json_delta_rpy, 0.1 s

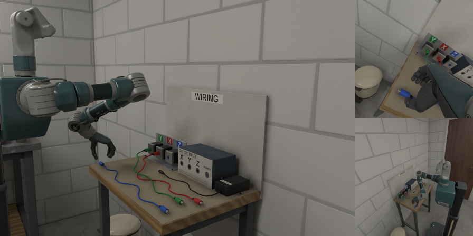R 381 68 52, 10 12 -99, 99 -15 8, 45, tips 15 17 124, 21 76 125, 4 76 125, -12 77 122, -28 79 109. Base. Camera -240 -1167 459, 66 74 -16, 75 -66 1

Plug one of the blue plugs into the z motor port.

{"arm": {"position": {"x": -0.1, "y": -0.3, "z": -0.8}, "grip": 0.47}}
